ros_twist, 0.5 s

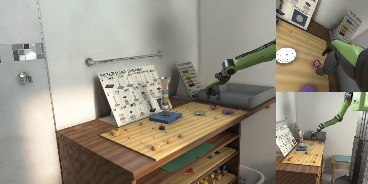R 387 -480 65, 0 0 -100, 62 -78 0, 37, tips 15 11 124, 15 82 125, 7 44 74, -10 40 66. Base. Camera 471 937 427, 24 -95 -21, -97 -23 -6

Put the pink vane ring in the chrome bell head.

twist: {linear: {x: -0.001, y: -0.002, z: -0.059}, angular: {x: -0.04, y: -0.03, z: 0.26}}
gripper: {position: 0.037}
thumb: {thumb_x: 0.000, thumb_y: 0.000, thumb_z: 0.000}
index: {index_x: 0.000, index_y: 0.000, index_z: 0.000}
middle: {middle_x: 0.000, middle_y: 0.000, middle_z: 0.000}
ring: {ring_x: 0.000, ring_y: 0.000, ring_z: 0.000}
cmd_vel: {linear: {x: 0.000, y: 0.000}, angular: {z: 0.000}}
